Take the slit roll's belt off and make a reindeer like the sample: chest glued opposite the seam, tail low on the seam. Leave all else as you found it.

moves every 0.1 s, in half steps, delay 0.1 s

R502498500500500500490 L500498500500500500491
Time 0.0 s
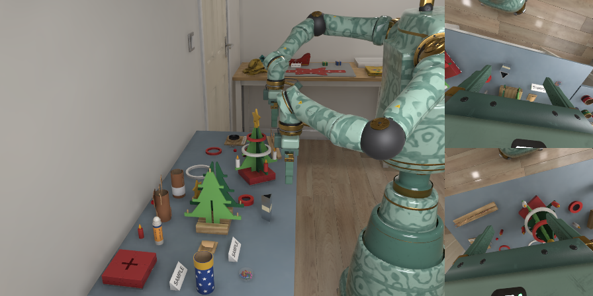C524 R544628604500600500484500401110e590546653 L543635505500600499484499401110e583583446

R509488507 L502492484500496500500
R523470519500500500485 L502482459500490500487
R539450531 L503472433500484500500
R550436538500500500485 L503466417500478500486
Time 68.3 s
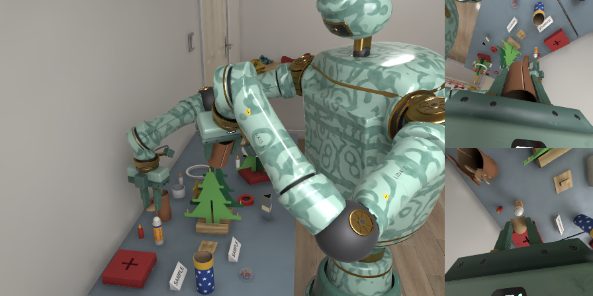C524 R444649488500600500591500459029e485589548 L495587440482582555405501467045e544588371

R502500500
hold
hold
R505534505
R510564511
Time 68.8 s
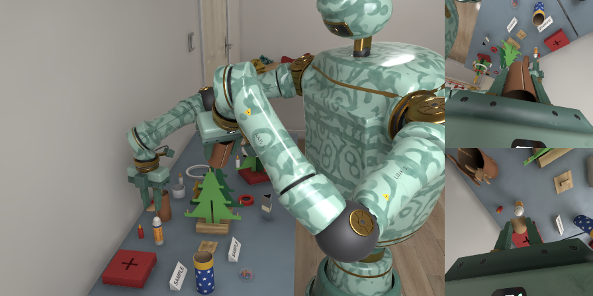C524 R444651488500600500591500459029e486590548 L495587440482582555405501467045e544588371

R508560511
R503528504
R502510500
hold
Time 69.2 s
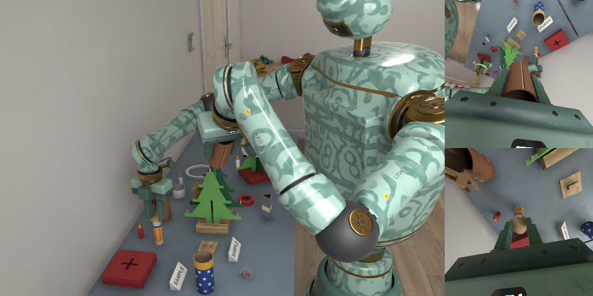C524 R445659490500600500591500459029e487594548 L495587440482582554405501467045e544588371

hold
hold
R502478500 L493504507515500504500
R506452497500498500500 L486508514530500510500
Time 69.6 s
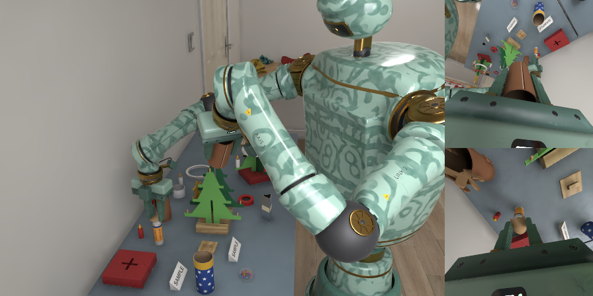C524 R445659490500600500591500459029e487595548 L495587440481581555405500467045e544588371

R518422483496488499500 L478510519545500516500
R537406473492478497500 L475510522551500519500
R546398467490474497500 L473512522553498521500e535618562
R548398465490472497500 L474512520553498519500e534610574
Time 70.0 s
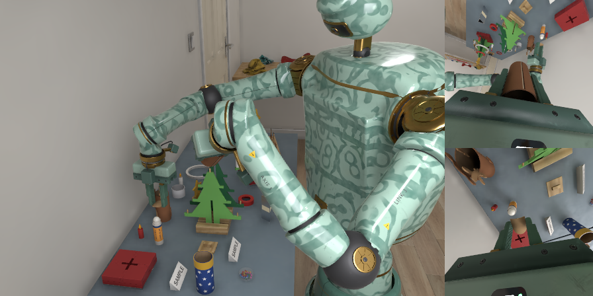C524 R451640485501600495596498471029e485586552 L489590445473553581405500468045e550612380

R549400463489470495500 L482510513540498515500
R549398463487470496500 L487506508528498510500
R549396463488470498500 L495502505515500506500
R550396465488472500500
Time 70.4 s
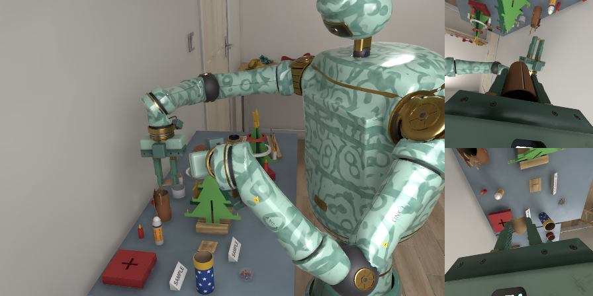C524 R461620478504599487600495492029e484577552 L486592447469531590405500467045e555624389

R552396465488472500500 L500498502500500500500
R551396463488472500500
R549398463488470500500
R549398463486470500500
